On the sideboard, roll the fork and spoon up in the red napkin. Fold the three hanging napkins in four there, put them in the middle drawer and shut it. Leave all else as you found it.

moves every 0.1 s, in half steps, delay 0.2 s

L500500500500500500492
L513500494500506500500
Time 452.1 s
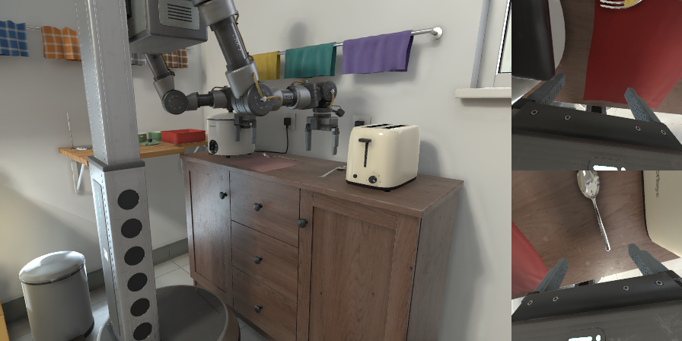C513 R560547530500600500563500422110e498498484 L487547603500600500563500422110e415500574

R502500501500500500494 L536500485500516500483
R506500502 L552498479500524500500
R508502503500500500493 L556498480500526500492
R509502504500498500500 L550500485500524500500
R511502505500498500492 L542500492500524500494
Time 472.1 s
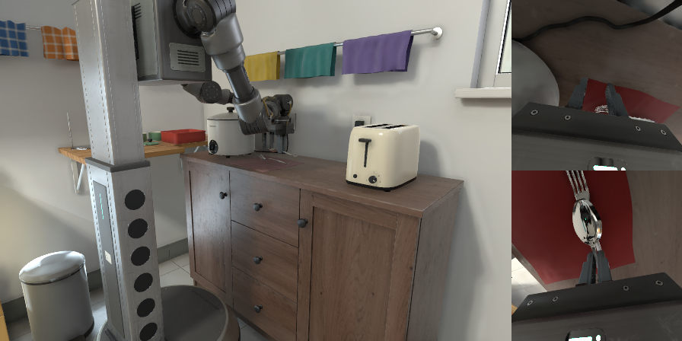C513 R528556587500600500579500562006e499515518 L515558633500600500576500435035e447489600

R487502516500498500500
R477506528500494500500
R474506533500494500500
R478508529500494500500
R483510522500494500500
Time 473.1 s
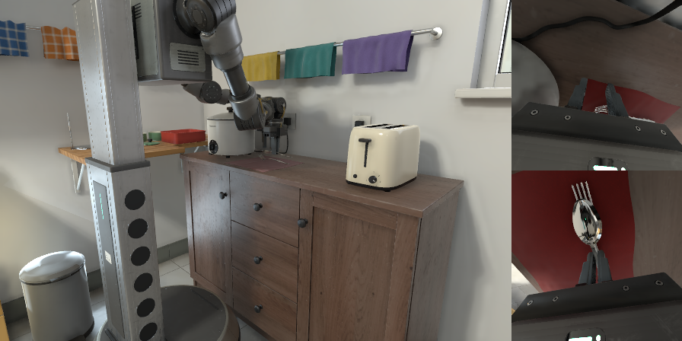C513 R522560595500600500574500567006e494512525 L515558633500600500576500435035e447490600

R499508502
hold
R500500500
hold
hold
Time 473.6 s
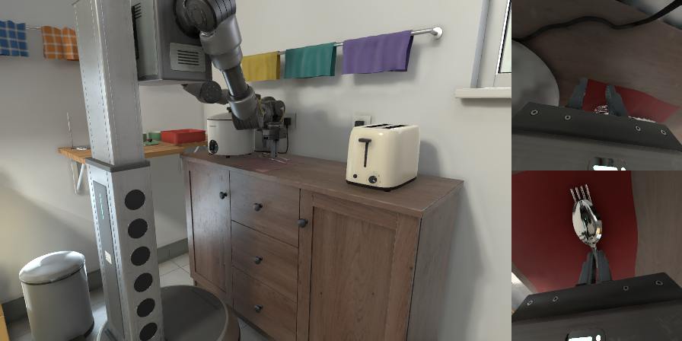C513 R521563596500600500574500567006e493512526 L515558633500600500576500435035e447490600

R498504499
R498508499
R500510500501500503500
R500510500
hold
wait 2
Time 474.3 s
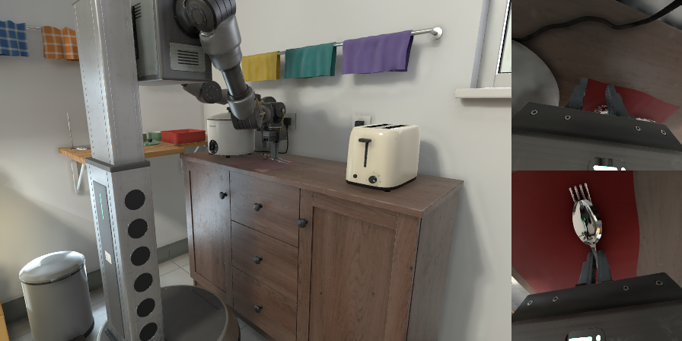C513 R521565596499600500574501567006e492512526 L515558633500600500576500435035e447490600

R500500500500500500518
hold
hold
hold
hold
hold
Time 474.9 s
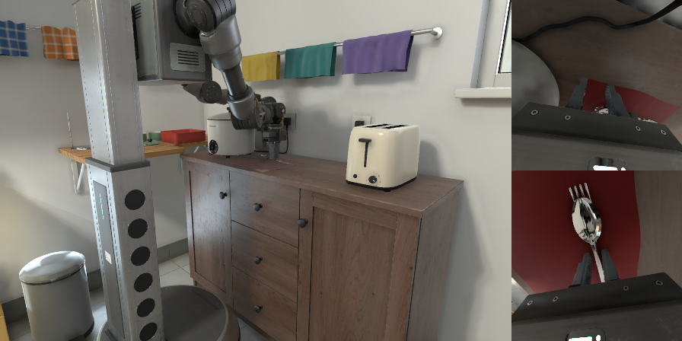C513 R521565596499600500574501567024e492512526 L515558633500600500576500435035e447490600

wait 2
R501482498501500498503
R501464498501500498504
R502462497
R505474496
R511488495498500499500
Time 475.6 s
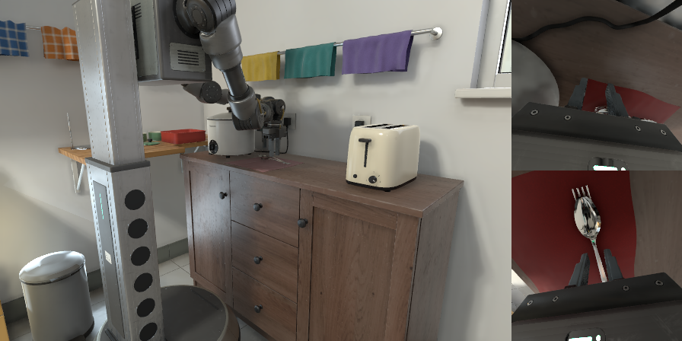C513 R521560596500600501574500567028e493512525 L515558633500600500576500435035e447490600

R518496495498500499503
R527498492
R538498489
R548500486
R556500484500500500503
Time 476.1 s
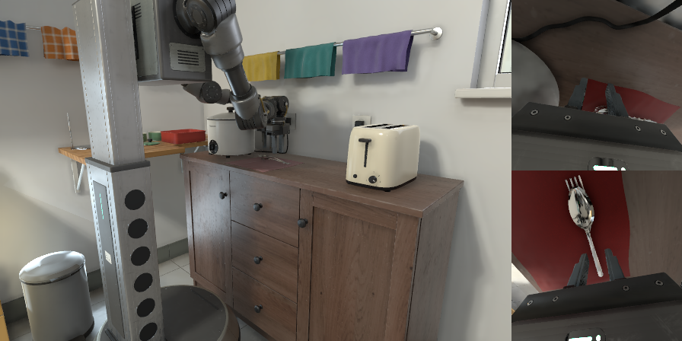C513 R526558594500600500574500567031e496512525 L515558633500600500576500435035e447490600

R564500480
R565500481
R541498489
hold
R500500500
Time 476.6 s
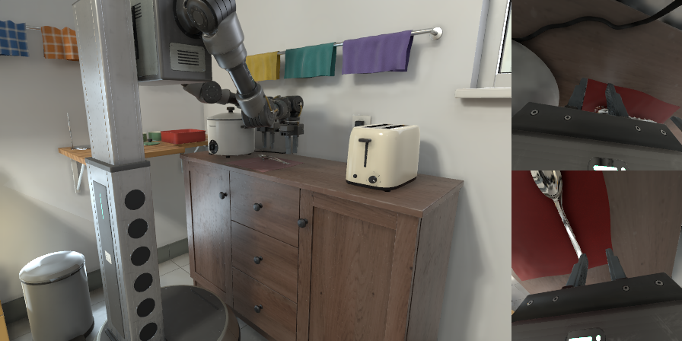C513 R541558590500600500574500567034e502510524 L515558633500600500576500435035e447490600

L500498500
hold
L501500498500498500500
L503500492500484500500
R502500501 L504498486500470500497
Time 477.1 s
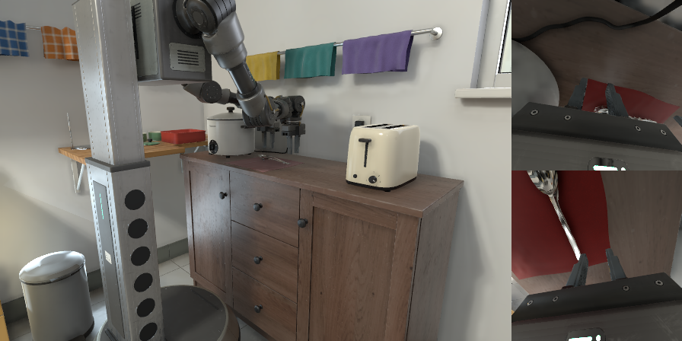C513 R542558590500600500574500567034e503510524 L515558633500600500576500435035e447489600

L505498484500464500500
R502498501 L507500486500464500500
R502500501 L506500487500464500500
R502500501500500500497 L504500486500462500500
R502502501 L504500486500462500500
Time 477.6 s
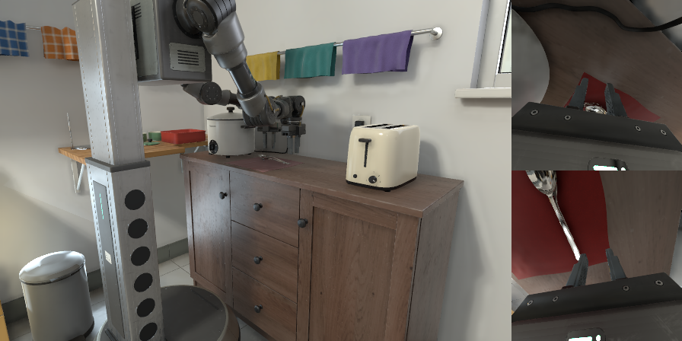C513 R542558590500600500574500567034e503509524 L516558630500600500591500459032e447491597

L503498488503464499500
R502502501 L502498489503464499500
L502502489500464500500
R502502501 L503500492500464500500
R502502501 L501500491500464500497
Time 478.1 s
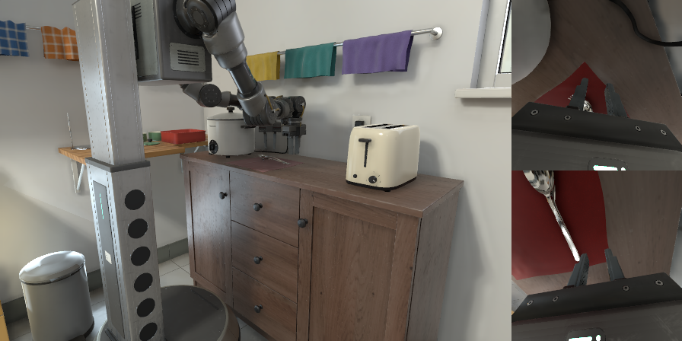C513 R543559590500600500574500567031e504509525 L517558626500600500600500492032e447494593

R501502503 L501502488500464500497
R501502503 L501502488500464500500
R500504500 L499504490500464500500
R500504500 L498506492500464500500
R500504500 L498506492500464500500
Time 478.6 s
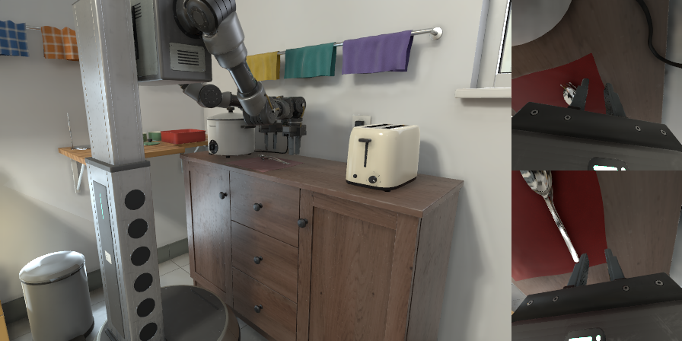C513 R543559591500600500574500567031e504508525 L518558624500600500596500526029e448494590

R502504501502500501500 L500504493500466500500e497506498
L501504496500478500500
Le491506511
hold
Le492500516
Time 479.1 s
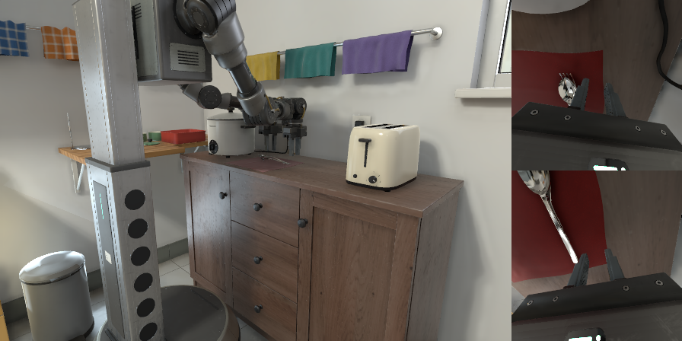C513 R543560591500600501574500567031e503508525 L518560622500600500586500551029e448495589

Le494496520
Le497492519
L498500499500492500500e498492513
R500502500 L498504496500478500500e499498504
R500506500500500500497 L499508494500468500500
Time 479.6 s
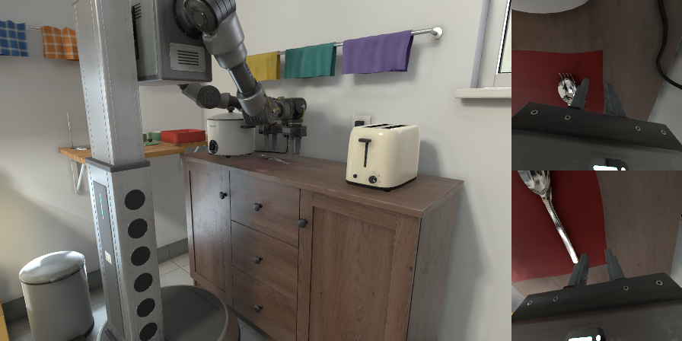C513 R543560591500600501574500567031e503508525 L518560622500600500586500551029e447495593

R500506500 L499508494500464500500
R502508501 L498510496500472500500
R500514500 L497516498500486500500
R499520502 L497522501
R499526502 L500526500
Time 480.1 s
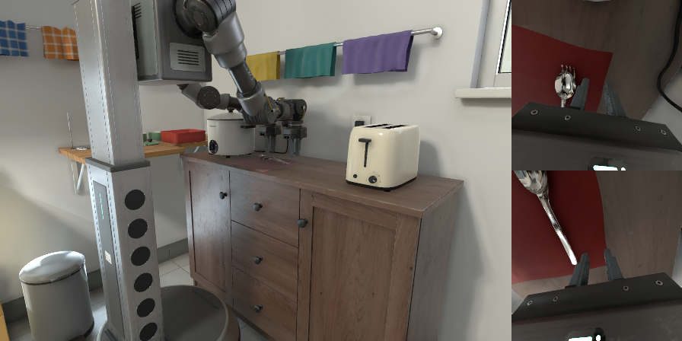C513 R544562591500600500574500567028e503508526 L517562621500600500570500572029e446496592

R500522500 L500522500
R501512498
L500502500
hold
hold
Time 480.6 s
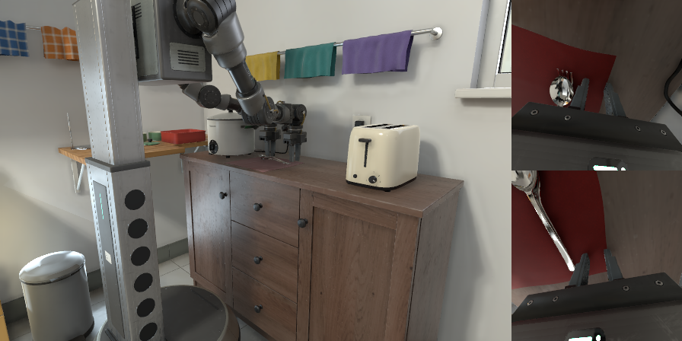C513 R544567591500600500574500567028e502508526 L517567621500600500569500572029e447495592

R500502500 L500500500
R500504500 L500504500
R500506500 L500506500
R500506500 L500506500
R500506500 L500506500
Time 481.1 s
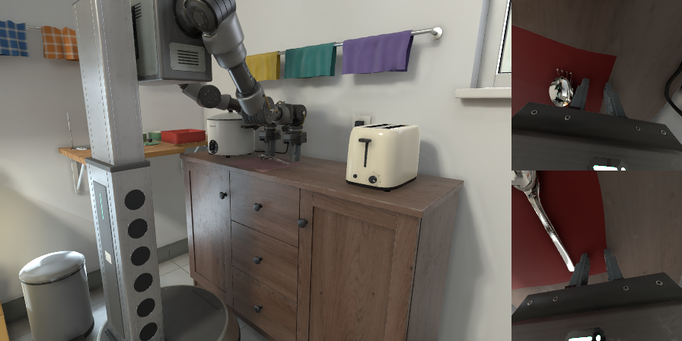C513 R544568591500600500574500567028e502508526 L517568621500600500569500572029e447494592

R500506500 L500506500
L500508500
hold
R500508500
hold
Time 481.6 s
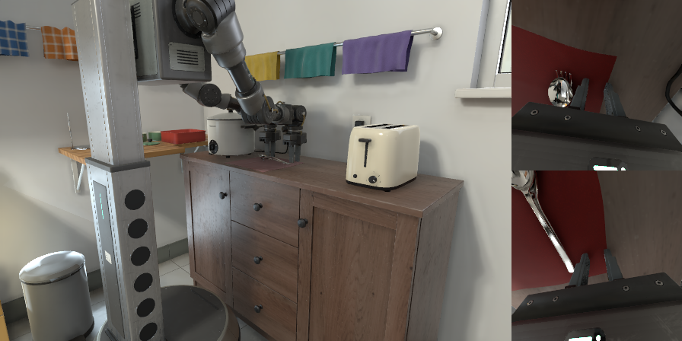C513 R544568591500600501574499567028e502508527 L517568621500600501569499572029e448493593

hold
R498506499500500500496 L498508499500500500495
R497508498 L497508498
R497508498499500502496 L495508497500500500490
R495508497 L496508495
R496508495500500500496 L495508497499500502497
R496506495 L495508497
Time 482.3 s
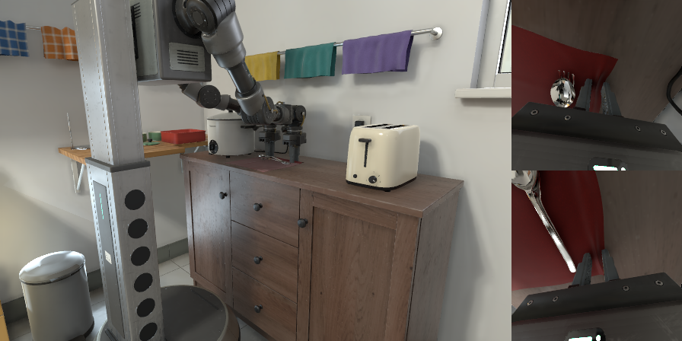C513 R543568591500600500574500567020e502508526 L517568621500600501569499572019e447495592

R496508495499500502496 L495508497500500500496
R496508495 L493508496
R496508495500500500497 L493508496499500502497
R494508494 L493508496
R494508494499500502497 L495508497499500502497
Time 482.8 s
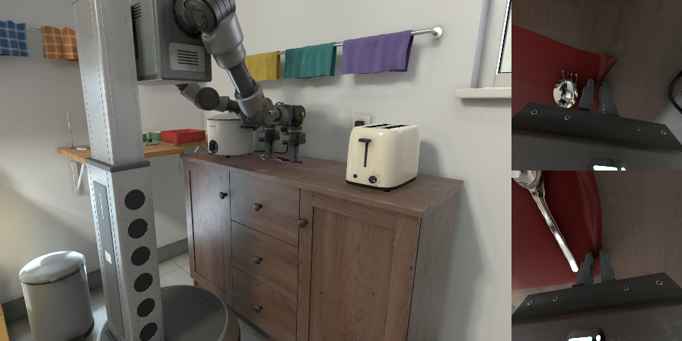C513 R542568590500600501574499567009e501509525 L516568620501600501569499572009e446497591

L493508496
R496508495 L495508497
hold
L497508498
hold
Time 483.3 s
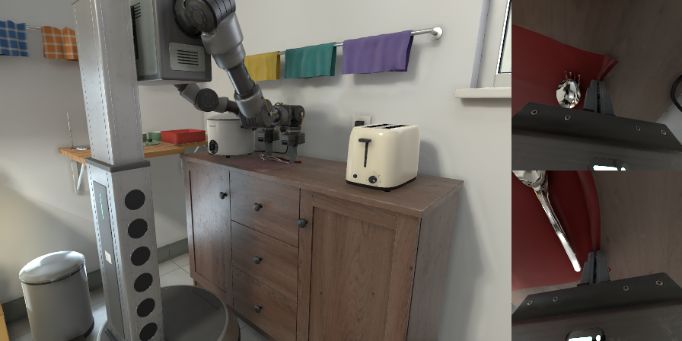C513 R541568589500600501574499567002e501510524 L515568619500600500569500572002e445498591

hold
hold
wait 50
R498500496501502498500 L497500498502502497500
R496494495503502495500 L495494497503502495500
R496486495504500493500 L495486497506502494500
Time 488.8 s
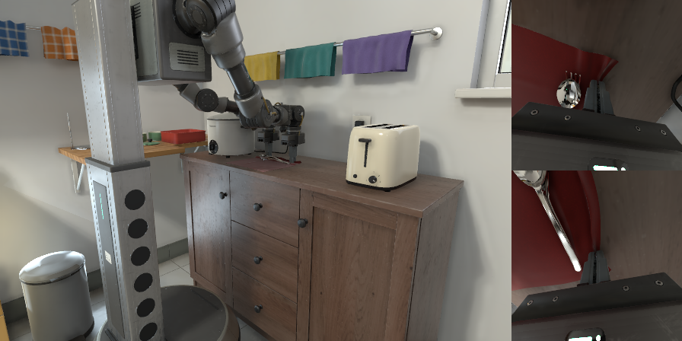C513 R541568589500600501574499567002e501511524 L515568619500600500569500572002e445498590

R494482494506500492500 L494482494507502493500
R491482492508500488500 L491482492509502489500
R488484490513500484500 L488482492514502486500
R486484488515500484500 L488482492515502484500
R486486486515500484500 L486484488515502484500
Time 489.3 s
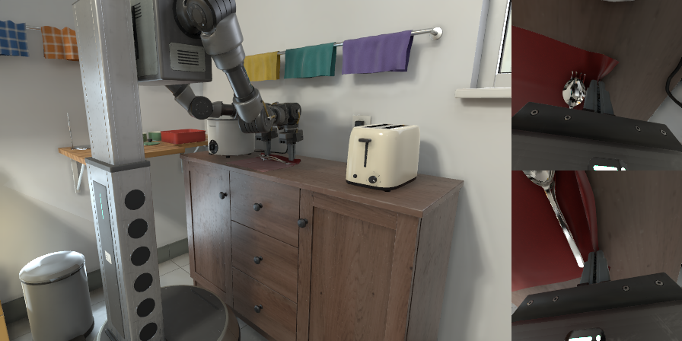C513 R540564588509599507574489566002e499517515 L513564618509599508570488570002e434510586

R484492485515500484500 L486488488515502484500
R484496485515500484500 L486494488515502484500
R484498485514500483500 L489494488515502484500
R484500485514500483500 L486496488515502484500
R484500485515500484500 L486498488515502484500
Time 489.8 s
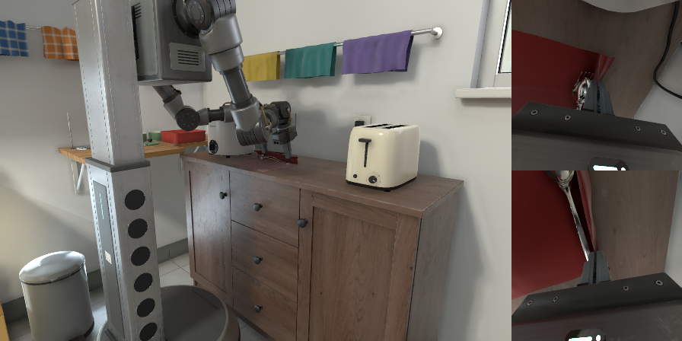C513 R535561584524595521571468563002e498525500 L510561615524595522568468566002e421519586

R483500486515500484500 L486500488514502486500
R483500486512500486500 L486500488512502486500
R486502486510500488500 L488500490512502486500
R486504486510498488500 L489500488512500489500
R483506486510498488500 L489502488512500489500
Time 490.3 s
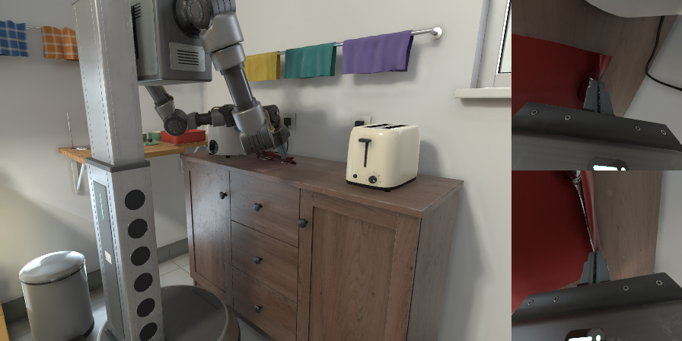C513 R531561580537587532565451558002e503527488 L506560611537587533563450559002e408522593

R483508486512500489500 L489504488510502488500
R486510486512500489500 L488504490510502488500
R484510487510500488500e527490489 L489504488510500488500
R486510488509500489500e522490495 L488504490509500489500
R491508492504500493500 L490504493506502494500
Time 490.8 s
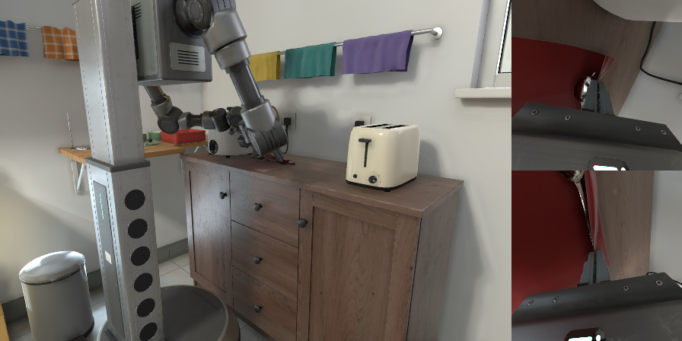C513 R527563576546579541559439553002e510525481 L504560608546579541558439553002e403520602

R499504494502500497500
L500502500500500500500
hold
L500500500
hold
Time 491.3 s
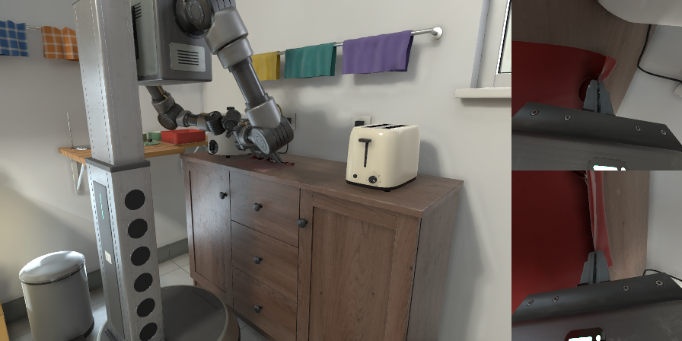C513 R525565575550574544555433550002e513524480 L502561607550575544555433550002e402516608

R498498499 L495500497501500498500
R495498497501500498500 L491502492502500497500
R494498494504500498500 L488502490505498496500
R494500494505500496500 L488502490
R496500495 L491502492503500499500
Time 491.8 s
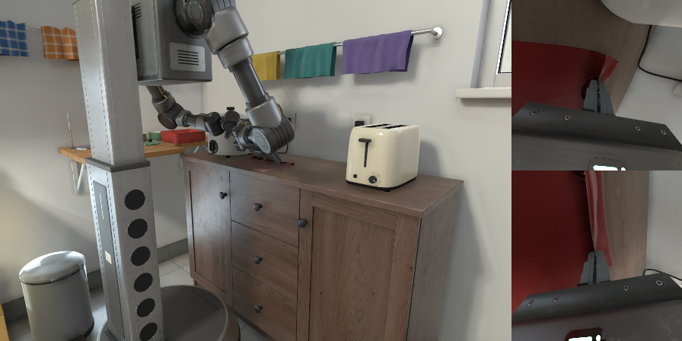C513 R524564574550574545555432549002e514523480 L500561606551573546554431549002e402514611

L496502495501500498500
hold
hold
hold
R500498500500500500506 L500498500500500500506
R499494502500500500512 L498496499500500500512
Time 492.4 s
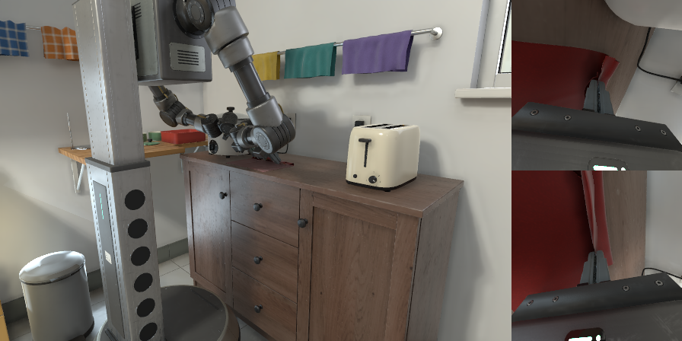C513 R524564573551572546554431548002e514523480 L499562605552572547553430548002e403513612

R498494499 L498494499
R497494498500500500509 L497494498500500500508
R496494495499500502500 L495496497499500502500
R493492496498500503504 L494496494498500503504
R491492492496500502500 L491494492498500503500
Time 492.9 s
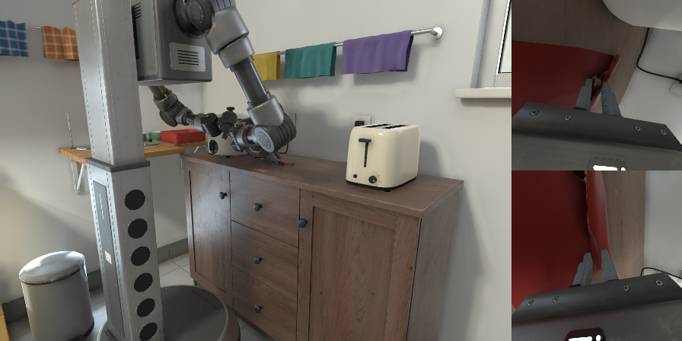C513 R523563573551572546554431548018e515522481 L499561604551572547553430548018e403513613

R488490490495500504504 L489492488495500504504
R484486487491500511500e527482518 L486490486491500511500
R483482486485500516504e535480516 L483488482483500518504
R480478480481500521500e533478512 L478484478481500521500
R478476478481500521500e522486507 L474484478482500519500
